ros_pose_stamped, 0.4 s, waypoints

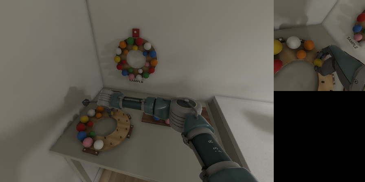R 663 81 32, 0 0 -100, 100 -1 0, 24, tips 15 26 124, 24 66 126, 6 65 125, -10 42 56, -22 42 51. Base. Head -7 36. Camera 143 -13 559, 80 -10 -58, -13 -99 0
pose: {position: {x: 0.6629, y: 0.0811, z: 0.0318}, orientation: {x: 0.711, y: 0.703, z: 0.001, w: 0.002}}
gripper: {position: 0.0242}
thumb: {thumb_x: 0.0155, thumb_y: 0.0264, thumb_z: 0.1243}
index: {index_x: 0.0243, index_y: 0.0662, index_z: 0.1256}
middle: {middle_x: 0.0057, middle_y: 0.0651, middle_z: 0.1254}
ring: {ring_x: -0.0099, ring_y: 0.0424, ring_z: 0.0561}
little: {little_x: -0.0219, little_y: 0.0417, little_z: 0.0511}
base: {forward: 0.0000, left: 0.0000, turn_left: 0.000}
head: {pan: -0.130, tilt: 0.620}

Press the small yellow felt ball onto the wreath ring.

pose: {position: {x: 0.6624, y: 0.0807, z: 0.0309}, orientation: {x: 0.711, y: 0.703, z: 0.001, w: 0.002}}
gripper: {position: 0.0332}
thumb: {thumb_x: 0.0157, thumb_y: 0.0213, thumb_z: 0.1244}
index: {index_x: 0.0249, index_y: 0.0721, index_z: 0.1257}
middle: {middle_x: 0.0057, middle_y: 0.0711, middle_z: 0.1256}
ring: {ring_x: -0.0099, ring_y: 0.0420, ring_z: 0.0570}
little: {little_x: -0.0214, little_y: 0.0413, little_z: 0.0513}
base: {forward: -0.0001, left: 0.0000, turn_left: 0.000}
